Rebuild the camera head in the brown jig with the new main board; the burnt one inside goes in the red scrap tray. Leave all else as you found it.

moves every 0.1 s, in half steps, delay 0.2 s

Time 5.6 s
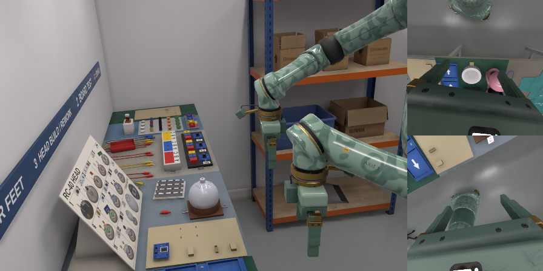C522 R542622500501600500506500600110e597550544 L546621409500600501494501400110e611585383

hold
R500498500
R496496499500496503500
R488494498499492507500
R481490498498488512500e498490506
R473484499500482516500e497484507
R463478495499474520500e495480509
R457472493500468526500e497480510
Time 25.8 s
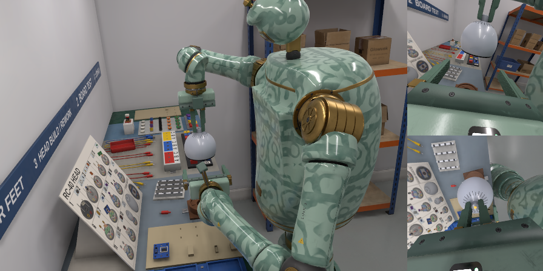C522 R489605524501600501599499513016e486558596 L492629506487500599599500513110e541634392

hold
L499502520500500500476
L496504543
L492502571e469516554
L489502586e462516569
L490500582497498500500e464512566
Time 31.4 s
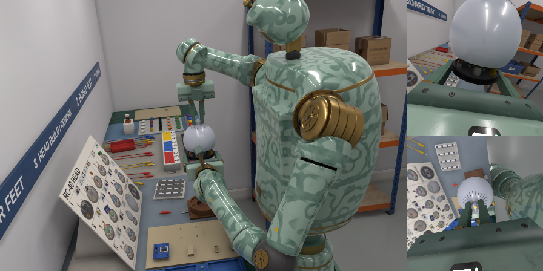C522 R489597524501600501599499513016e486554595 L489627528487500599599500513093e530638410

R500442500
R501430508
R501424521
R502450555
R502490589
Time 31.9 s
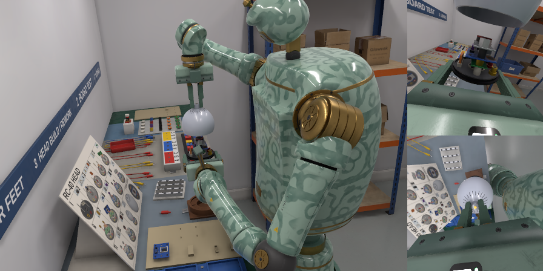C522 R489581526500600501599499513016e490545596 L489626528487500599599500513093e530637410

R502540599
R501578591502500501500
R501602575
R501610565
R502616555
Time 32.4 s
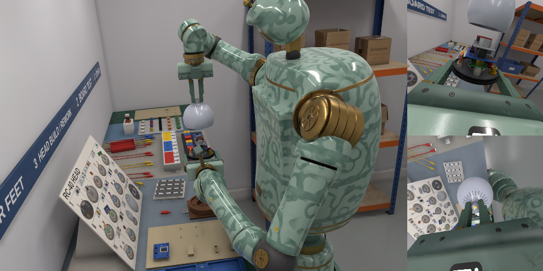C522 R489592548500600501599500513016e508555615 L489627528487500599599500513093e530637410

R501618550
R498620540
R499622533
R503622525
R504624521
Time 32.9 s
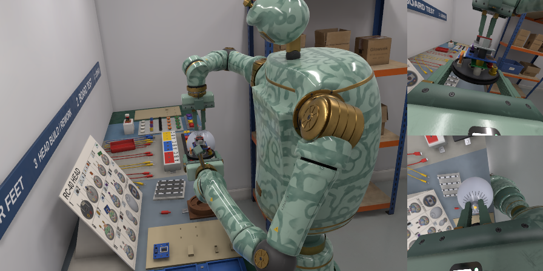C522 R489626561501600501599499513016e522568624 L489627528487500599599500513093e530637410

R501622514
R500618510
R499596504
R502572501
R501540498
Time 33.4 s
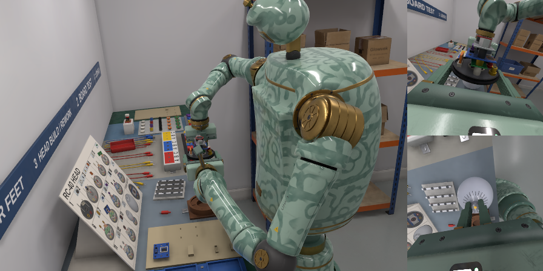C522 R489653564500600501599500513016e523575624 L489627528487500599599500513093e530637410

R501518498
hold
hold
R500500500
R500500500500500500516
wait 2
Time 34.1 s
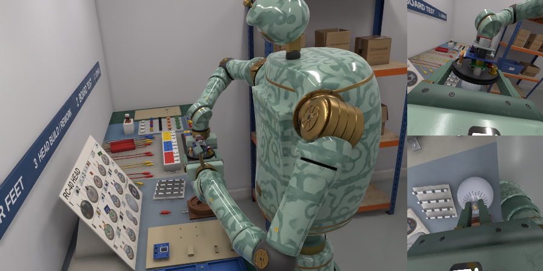C522 R489659564500600501599500513018e521577623 L489627528487500599599500513093e530637410

hold
R501496498
R501484498
R501468498500500500526
R501444496
R502422488
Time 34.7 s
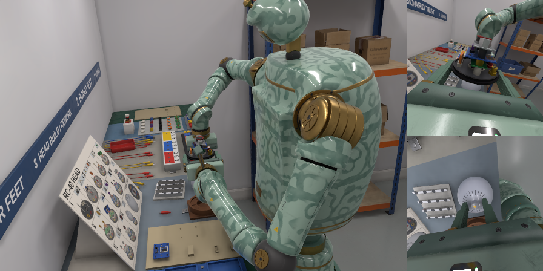C522 R489657564500600501599500513035e522576623 L489626528487500599599500513093e530637410

R501402473e488476496
R498392458e468474489
R496416461e461478484
R499460479
hold
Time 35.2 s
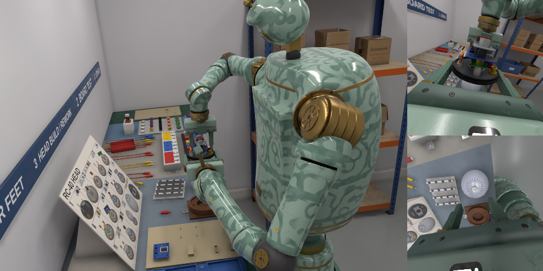C522 R489634558499600501599500513058e519570622 L489626528487500599599500513093e530637410

hold
hold
hold
R486480489
R470458476501500498500
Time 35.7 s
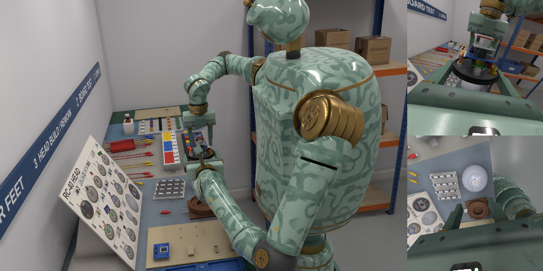C522 R488632556500600501599500513058e518570622 L489627528487500599599500513093e530637410

R463434463
R468418451
R482412439
R501420429498500499500
R521446414
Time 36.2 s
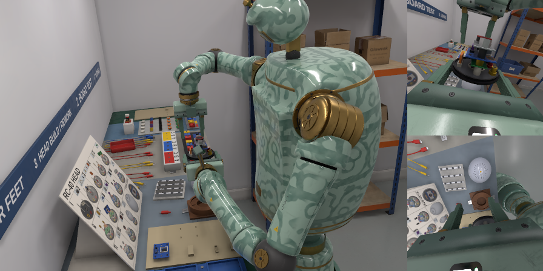C522 R481613544501600502599499513058e504564614 L489626528487500599599500513093e530637410

R533474406
R534494417e434486429
R526502436
R516504464
R506504487
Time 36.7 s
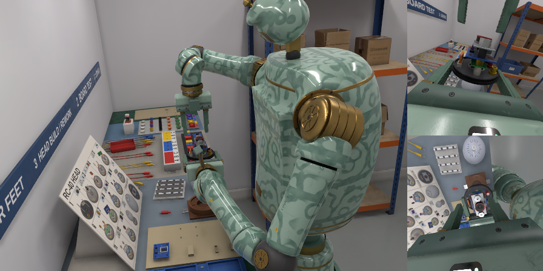C522 R488608525501600502599498513058e487559597 L489627528487500599599500513093e530638410

hold
R502502501
hold
hold
R503506503499500502500
R506514505
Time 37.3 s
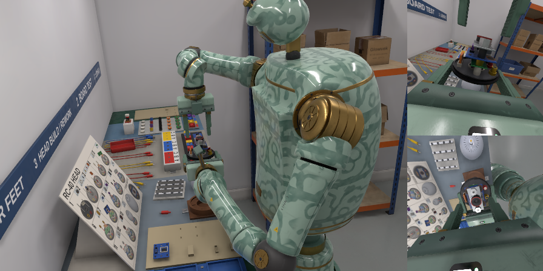C522 R488609524501600501599498513058e485559596 L489626528487500599599500513093e530638410

R505522504
R504528501
R501532498
R500532500
R500522500
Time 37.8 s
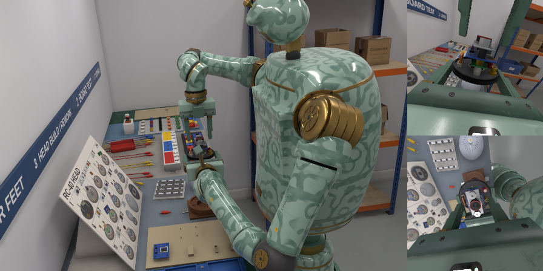C522 R489614524501600501599499513058e486563597 L489627528487500599599500513093e530638410

R502512501
hold
R501502498500500500478
hold
hold
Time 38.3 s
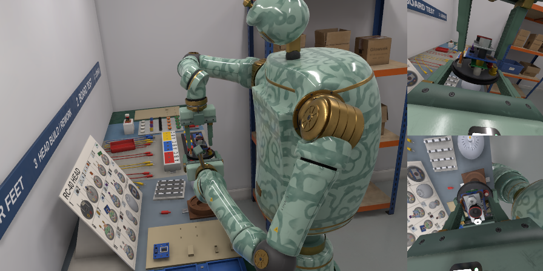C522 R489618524501600501599499513056e486565597 L489626528487500599599500513093e530638410

hold
L500498500500500500517
hold
hold
R502498501 L502500501
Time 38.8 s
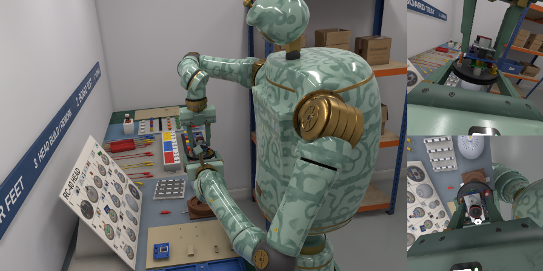C522 R489618524501600501599499513045e486565597 L489626528487500599599500513110e530637410

L501500496
L506500467
L510500431
L515500402
R501502498 L519498387
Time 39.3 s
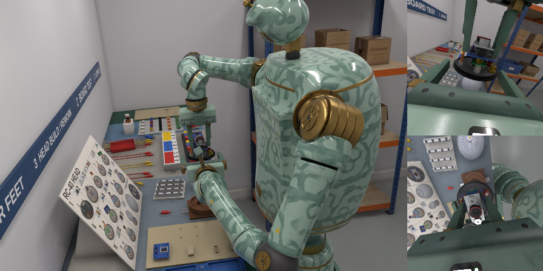C522 R489618525501600500599499513045e486565597 L490626521487500599599500513110e532636403

R500528500 L526498382
R500560500 L530498383
R500594500 L536498385
R500618500 L542498388
R502630501 L545498387
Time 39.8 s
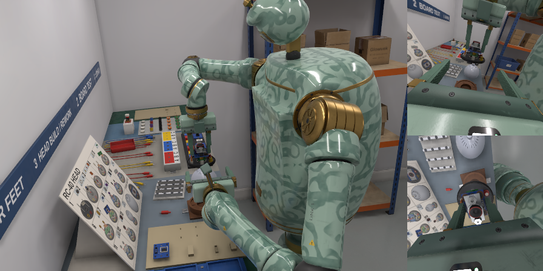C522 R489630524501600501599499513045e485571597 L496626491486500599599500514110e549628380

R500628503 L548496387e593440442
R500610503 L547496388e588432448
R502588501 L544496392e587436462
R500552500500500503500 L538496405e579452482
R500522500 L533498424e568470496
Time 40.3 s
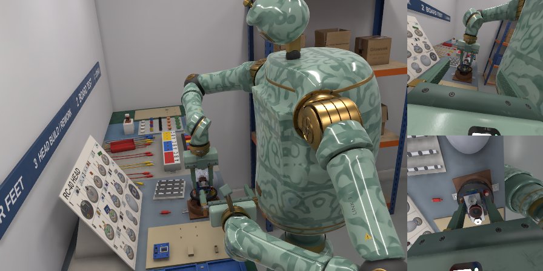C522 R489662525501600501599499513045e487587595 L508626460486501599599500514110e572612365

L521500455e540486502
Le514498501
hold
hold
hold
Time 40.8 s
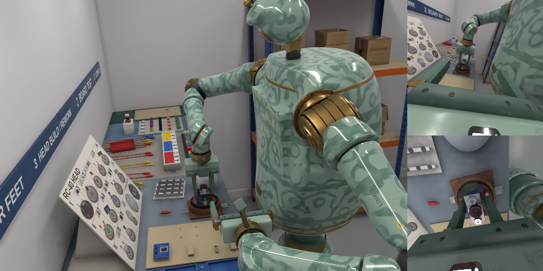C522 R489663525500600501599500513045e487589594 L512626452486500599599500514110e581608364

hold
hold
R500496500
hold
hold
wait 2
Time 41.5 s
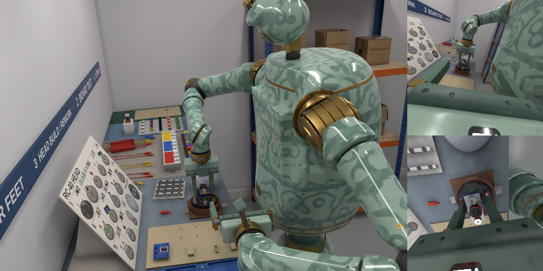C522 R489663525500600501599500513045e487589594 L512626452486500599599500514110e581608364

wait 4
R502500501501500496500
R502502501503500493500
R500504500502500494500
hold
R497502500
R497500500500498500500
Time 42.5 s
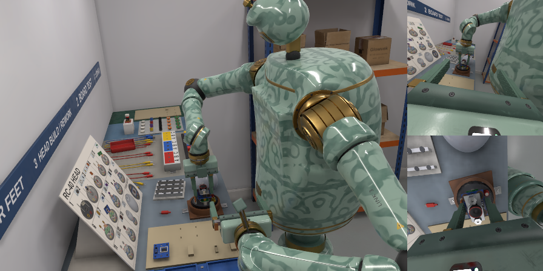C522 R489664525504600502599496513045e486589594 L512626452486500599599500514110e581608364

R500500500499496502500
R500500500500498503500
R502500501500504503500
R502500501500508503500
R502500501500504503500
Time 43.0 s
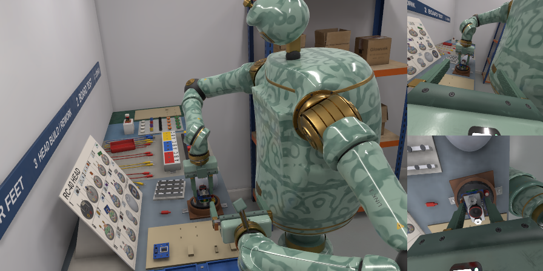C522 R489664525502600502599498513045e486589594 L512626452486500599599500514110e581608364

R503500500500498503500
hold
hold
hold
R500498500500500500511
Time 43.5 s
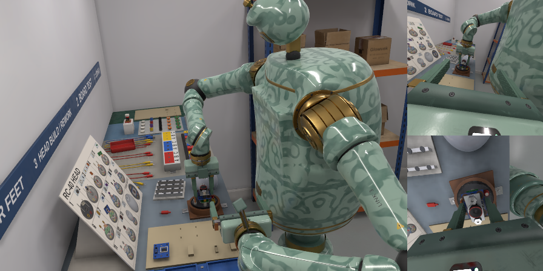C522 R489664525501600502599499513045e487590594 L512626452486500599599500514110e581608364

hold
hold
hold
R502488501
R503466500
R503460500
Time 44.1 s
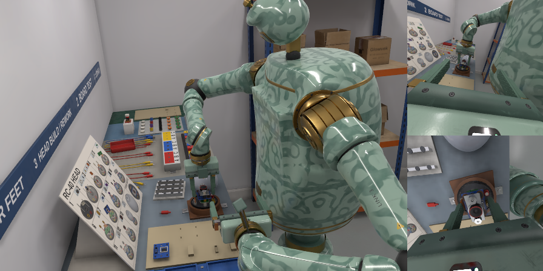C522 R489664525501600502599499513056e487589594 L512626452486500599599500514110e581608364

R502474501
R500490500498498499465
hold
R500500500500500500500
hold
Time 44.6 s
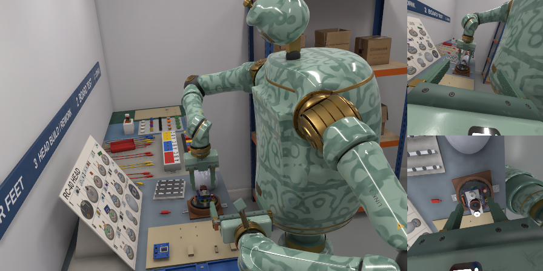C522 R489658525501600501599499514026e486586595 L512626452486500599599500514110e581608364

R503494500
R503482500
R492470501500514500500
R474464507500540500500
R459474513499566502500
